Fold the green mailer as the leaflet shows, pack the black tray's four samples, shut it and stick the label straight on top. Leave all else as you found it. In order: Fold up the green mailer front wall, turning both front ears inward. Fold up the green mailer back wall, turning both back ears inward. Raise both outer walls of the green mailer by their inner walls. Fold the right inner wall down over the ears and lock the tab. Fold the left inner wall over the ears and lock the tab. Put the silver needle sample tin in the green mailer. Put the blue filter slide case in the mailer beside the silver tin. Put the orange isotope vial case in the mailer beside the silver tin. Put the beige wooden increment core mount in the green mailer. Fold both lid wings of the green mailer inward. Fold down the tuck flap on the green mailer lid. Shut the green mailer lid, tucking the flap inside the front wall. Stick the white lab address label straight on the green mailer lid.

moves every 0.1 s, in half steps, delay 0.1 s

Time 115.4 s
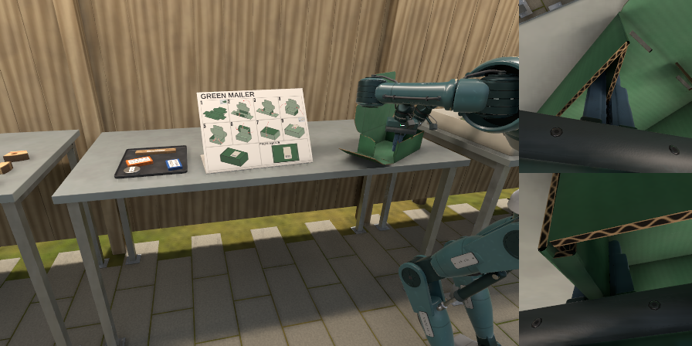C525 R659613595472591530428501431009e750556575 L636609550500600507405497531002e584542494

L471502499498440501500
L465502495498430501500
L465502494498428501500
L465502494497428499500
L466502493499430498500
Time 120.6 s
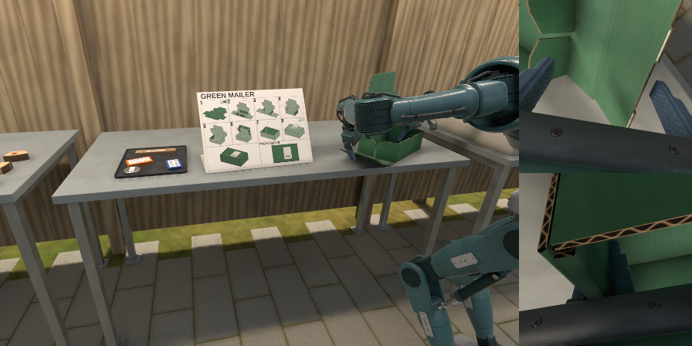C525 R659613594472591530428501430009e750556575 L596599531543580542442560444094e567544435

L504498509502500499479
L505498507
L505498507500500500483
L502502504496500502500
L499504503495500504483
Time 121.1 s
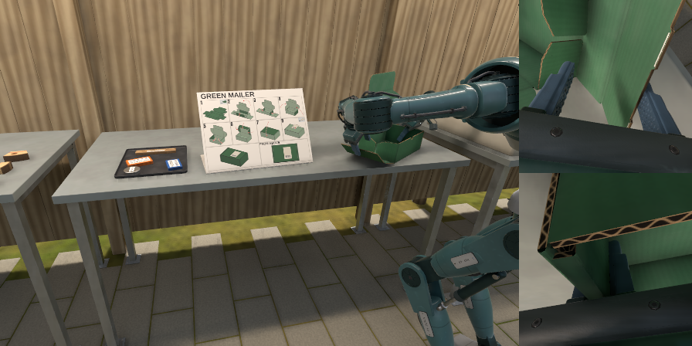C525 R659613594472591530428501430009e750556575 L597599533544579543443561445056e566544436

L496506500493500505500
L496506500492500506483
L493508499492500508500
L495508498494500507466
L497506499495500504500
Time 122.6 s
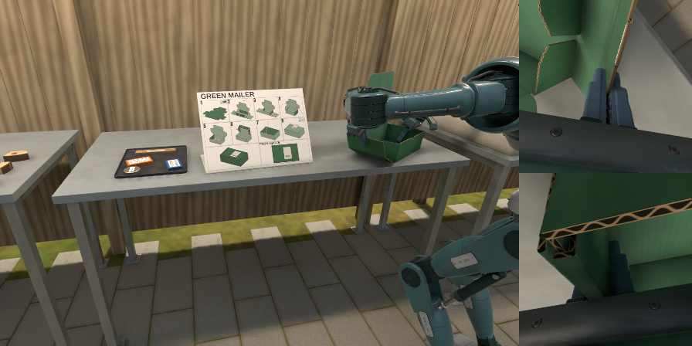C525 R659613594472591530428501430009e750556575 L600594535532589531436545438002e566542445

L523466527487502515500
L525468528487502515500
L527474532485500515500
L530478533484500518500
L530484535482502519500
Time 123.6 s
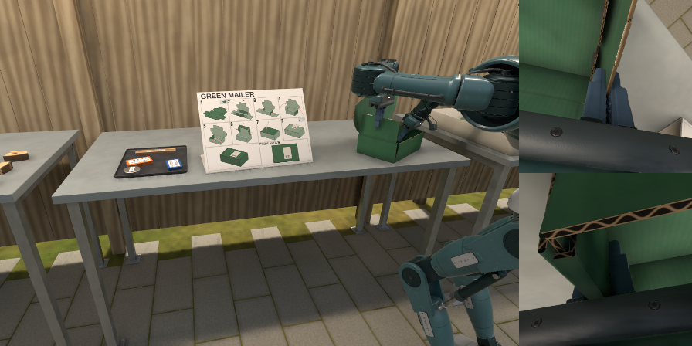C525 R659613594471591530428500430009e750556575 L616583551497600496428495430002e580530489

L518500521487502515500
hold
hold
hold
hold
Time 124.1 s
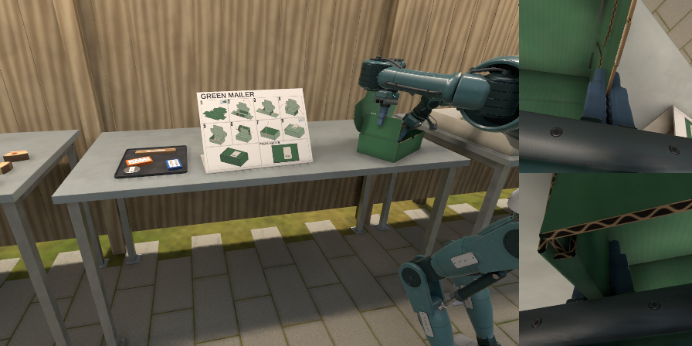C525 R659613594471591530428500430009e750556575 L618583553489599489429484431002e585529495

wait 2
L491508495512500488500
L479512481522500480500
L468512472525500476500
L468514472521500478500
L470516472521500478500
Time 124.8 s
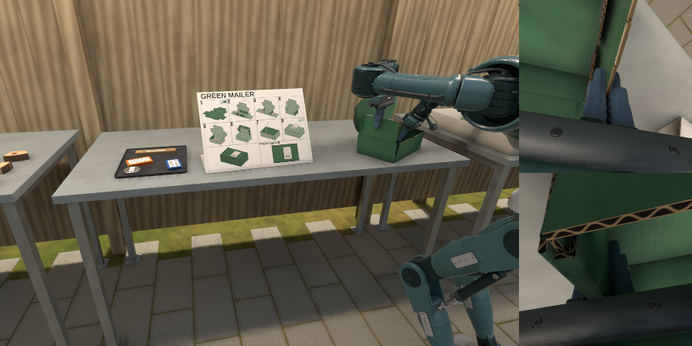C525 R659613594472591531428501430009e750556575 L612584548504600505428506431002e574533479

L469516470521500478500
L469516470521500478500
L470514472517500479522
L482508484510500487500
L494502496
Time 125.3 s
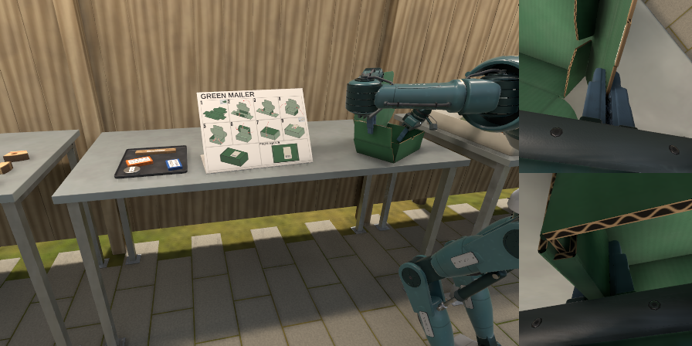C525 R659613594472591531428501430009e750556575 L605587540521595522431531434012e567538458

hold
hold
hold
L496496500499500498512
L484468489503500497500e496480480
L473444477504500498517
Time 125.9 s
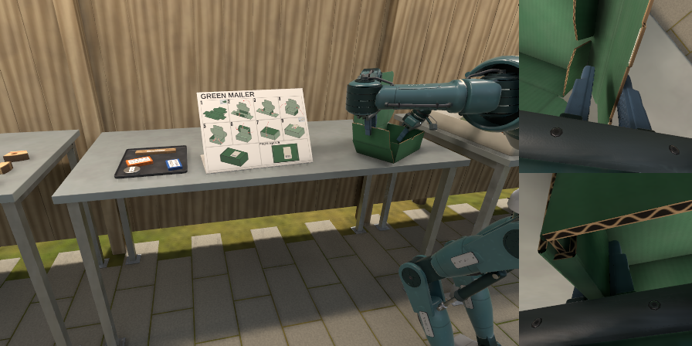C525 R659613594472591531428501430009e750556575 L604585539522595522432531434033e566536456

L462450468505498511500
L456474464506496528508
L452498460506494543500
L449514457507494551507
L446520456508494553500
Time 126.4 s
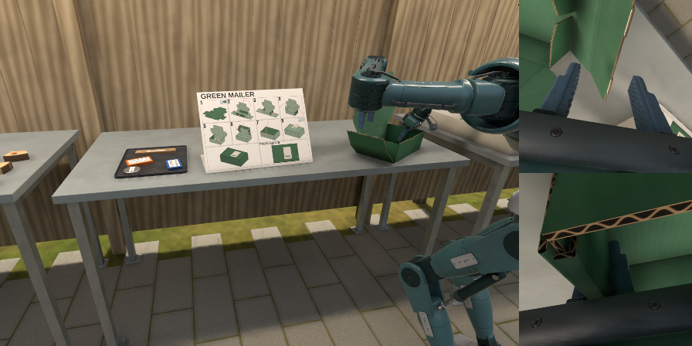C525 R659613594472591531428501430009e750556575 L593577529498596528428518433057e565533444

L449518459506492550500
L470510476503494532500
hold
hold
hold
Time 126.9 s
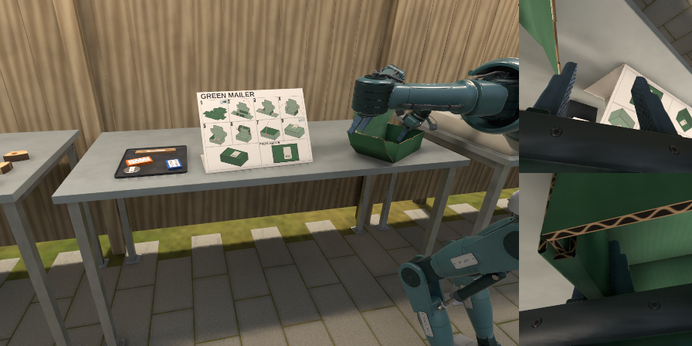C525 R659613594472591531428501430009e750556575 L585580522469590532428500430060e566533439

L495536498499502498512
L489566496500502500520
L496566502
L511548515e499506522
L530520535e497504547
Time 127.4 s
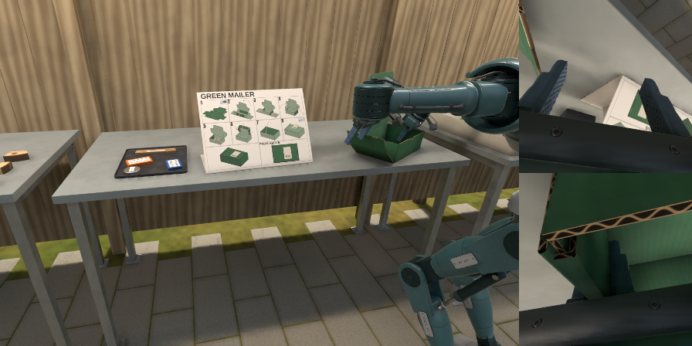C525 R659613594472591531428501430009e750556575 L584591521469590532428500431080e566537439

L546500550e499504572
L554492555e505502587
L555488557e510500587
L555488557e513496586
L552488554500500500503
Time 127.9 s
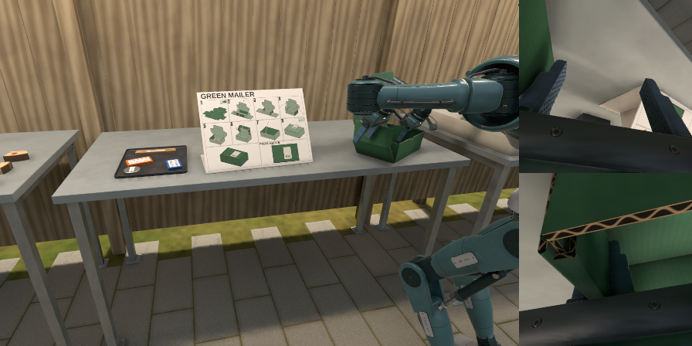C525 R659613594472591531428501430009e750556575 L598590535470590532428500431080e567537461

L545486548
L541486543
L537488541
L536494539500502500506
L534506538
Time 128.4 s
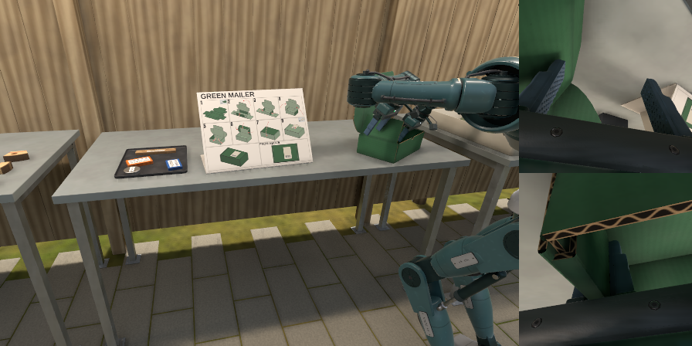C525 R659613594471591530428501430009e750556575 L610586546469590532428500431086e573537478

L533518536
L530530533
L525542528e520516531
L518548521498500501500e517516525
L510552513496500502497e515518520
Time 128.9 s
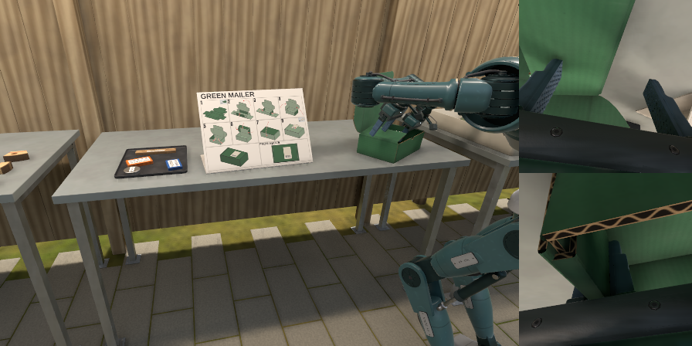C525 R659613594472591531428501430009e750556575 L617593554469590532428500431088e579540487

L502554504494500502500
L495554498493500505483
L491550493492500508500
L486540489492502508478
L484530487491502508500
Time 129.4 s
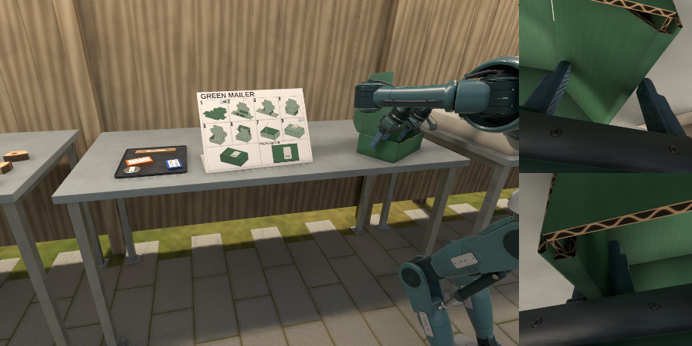C525 R659613594472591531428501430009e750556575 L618605554465590528428494431069e581545490

L483522486491500508483
L484514487
R504532500 L479510483
L473508479494498502500
L473506477
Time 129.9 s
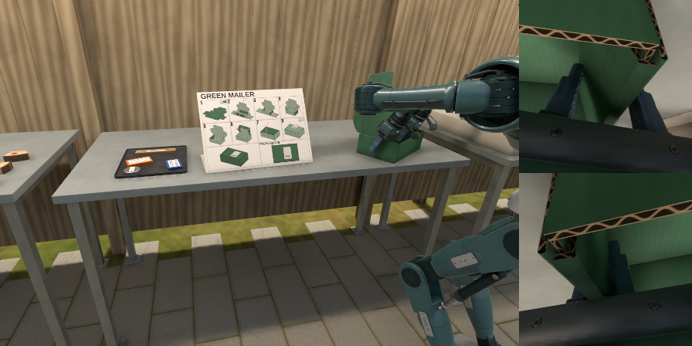C525 R658613594471591530429500430009e749556575 L615609551463589526427489432047e580546488

L471504478493496505506
L468502477
L472504481
L480506489
L486506493495498504500
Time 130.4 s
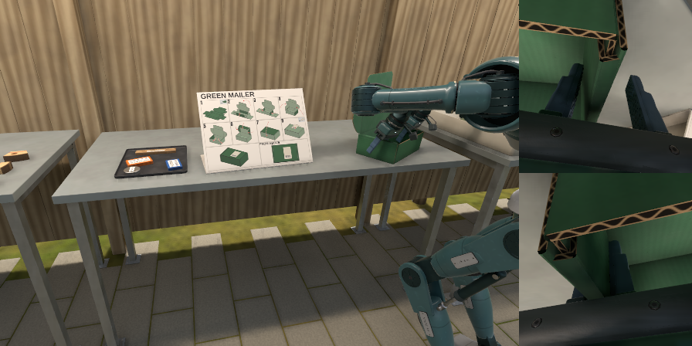C525 R658613593471591530429500430009e749556575 L612609548462589525428489432046e578546484

L487506495
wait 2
L487510495
L484514494
L483524492
L483532492
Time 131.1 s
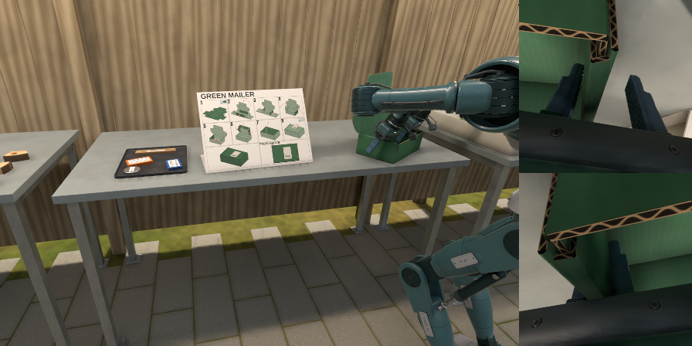C525 R658613593471591530429500430009e749556575 L612609548463589526427490432046e578546484

L483540492
L485540491
L485538491
L485540491
L485542491
